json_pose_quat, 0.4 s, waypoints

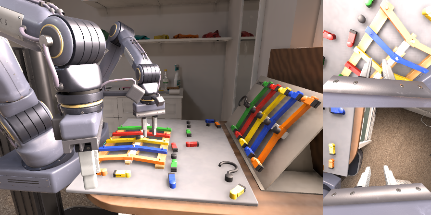R 381 -429 984, 0 0 -100, 34 -94 0, 34. L 413 -43 899, -1 1 -100, -87 -50 0, 26. Base. Camera 544 -708 1190, -12 95 -27, 99 12 -2
{"right": {"position": [0.381, -0.429, 0.984], "rotation": [0.000, -0.985, -0.172, 0.001], "gripper": 0.034}, "left": {"position": [0.413, -0.043, 0.899], "rotation": [0.003, -0.866, 0.500, 0.009], "gripper": 0.026}, "base": [0.000, 0.000, 0.000]}

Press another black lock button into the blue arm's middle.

{"left": {"position": [0.509, -0.105, 0.888], "rotation": [0.002, -0.866, 0.500, 0.002]}}
